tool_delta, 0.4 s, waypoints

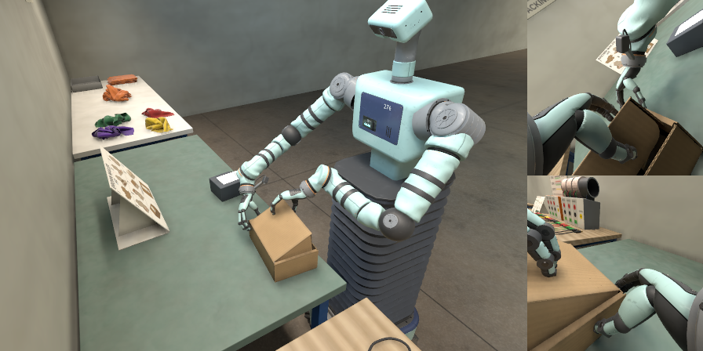R -63 731 913, 44 81 -38, -65 0 -76, 55, tips 12 5 105, 18 73 105, 4 73 105. L 42 673 901, -31 95 -4, 94 31 11, 56, tips 13 -4 105, 18 -73 105, 3 -72 105. Base. Camera 1576, -2 50 87, 100 4 0

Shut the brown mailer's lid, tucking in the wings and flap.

R500500501500500500499t502500500i499499499m500500500 L495525500501501500499t500499500i500500500m501500500 B500500500
